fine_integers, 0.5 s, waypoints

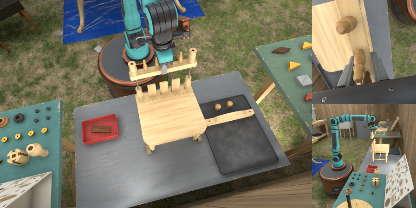R 370 -547 395, 0 0 -100, -41 91 0, 27. Base. Camera 460 -1000 970, -13 45 -88, 98 18 -6
36991,-54673,39533,-6498,30693,1,2731,0,0,0

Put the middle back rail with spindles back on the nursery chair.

36961,-54674,38578,-6507,30692,7,1765,5,1,-2
